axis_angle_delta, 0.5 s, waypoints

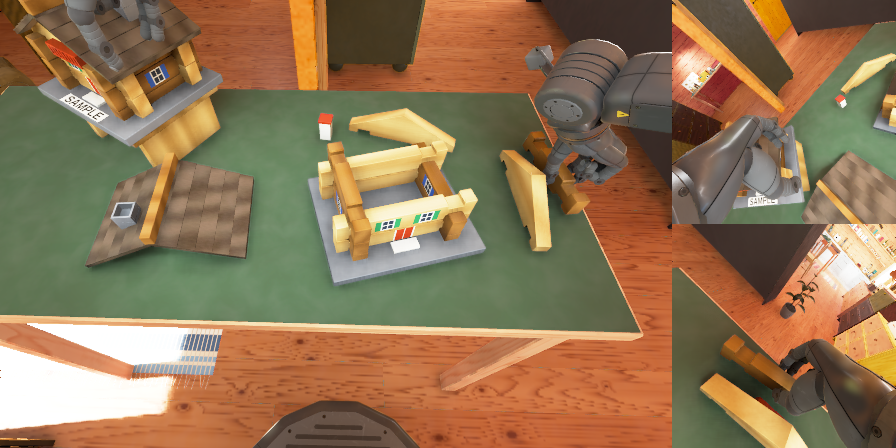R 549 -370 33, 0 0 -100, 19 -98 0, 17, tips 15 31 124, 23 64 125, 5 63 125, -10 41 60, -21 40 54. L 560 257 249, 0 0 -100, -96 29 0, 54, tips 15 -12 125, 24 -81 126, 7 -81 126, -10 -41 66, -21 -39 60. Base. Camera 161 2 459, 55 2 -83, 2 -100 0

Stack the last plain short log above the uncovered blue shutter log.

right position: -1.5 5.7 8.1; rotation: 0.06 -0.08 0.99 1.2; gripper: 0.3; thumb: 0.1 1.6 -0.5; index: 0.0 -0.9 -0.2; middle: 0.1 -0.9 -0.4; ring: 0.0 0.2 -0.4; little: 0.0 0.1 -0.3
left position: 0.0 0.0 0.0; gripper: 5.4; thumb: 0.0 0.0 0.0; index: 0.0 0.0 0.0; middle: 0.0 0.0 0.0; little: 0.0 0.0 0.0
base: 0.0 0.0 0.0
